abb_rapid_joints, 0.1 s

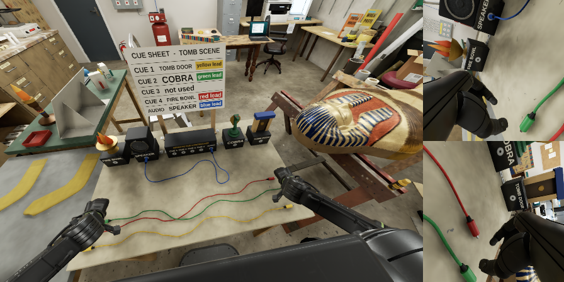R joints -22 58 -17 119 -6 -58 40, 375 -388 46, 6 -48 -88, 99 10 1, 15, tips 13 20 104, 13 58 105, 5 36 62, -9 34 55, -18 33 51. L joints -32 59 -9 126 -7 -64 44, 341 397 67, 1 49 -87, -100 0 -1, 15, tips 13 -20 104, 13 -58 105, 6 -37 62, -9 -34 55, -18 -33 50. Torso joints 876. Base. Camera 127 -12 683, 64 -10 -76, -15 -99 0
T_ROB_R: MoveAbsJ [-21.9,57.5,-17.0,118.9,-6.1,-58.1,39.5], vmax, fine, tool0;
T_ROB_R: g_MoveTo 14.6;
T_ROB_R: Set_thumb [12.9,20.1,104.4];
T_ROB_R: Set_index [12.8,58.4,104.9];
T_ROB_R: Set_middle [5.1,36.2,62.1];
T_ROB_R: Set_ring [-8.6,33.7,55.0];
T_ROB_R: Set_little [-18.2,32.7,50.6];
T_ROB_L: MoveAbsJ [-32.0,58.7,-9.0,126.1,-7.3,-64.5,44.0], vmax, fine, tool0;
T_ROB_L: g_MoveTo 14.8;
T_ROB_L: Set_thumb [13.0,-20.2,104.1];
T_ROB_L: Set_index [12.6,-58.3,105.3];
T_ROB_L: Set_middle [5.7,-37.0,61.8];
T_ROB_L: Set_ring [-8.7,-34.0,55.2];
T_ROB_L: Set_little [-18.0,-32.6,49.7];
Set_torso [876.3];
Set_base [0.0,0.0,0.0];

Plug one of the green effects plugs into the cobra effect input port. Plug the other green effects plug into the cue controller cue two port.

T_ROB_R: MoveAbsJ [-24.0,57.3,-15.6,117.1,-6.9,-57.5,41.6], vmax, fine, tool0;
T_ROB_R: g_MoveTo 14.4;
T_ROB_R: Set_thumb [13.0,19.8,104.4];
T_ROB_R: Set_index [12.7,57.9,104.9];
T_ROB_R: Set_middle [5.0,36.5,62.8];
T_ROB_R: Set_ring [-8.7,33.0,54.9];
T_ROB_R: Set_little [-17.6,32.7,50.8];
T_ROB_L: MoveAbsJ [-34.0,57.4,-8.0,125.5,-8.1,-65.5,46.0], vmax, fine, tool0;
T_ROB_L: g_MoveTo 15.1;
T_ROB_L: Set_thumb [12.8,-20.2,104.1];
T_ROB_L: Set_index [13.1,-58.7,105.3];
T_ROB_L: Set_middle [5.7,-37.0,62.0];
T_ROB_L: Set_ring [-8.8,-34.2,54.5];
T_ROB_L: Set_little [-17.4,-32.7,48.9];
Set_base [0.2,0.0,0.0];
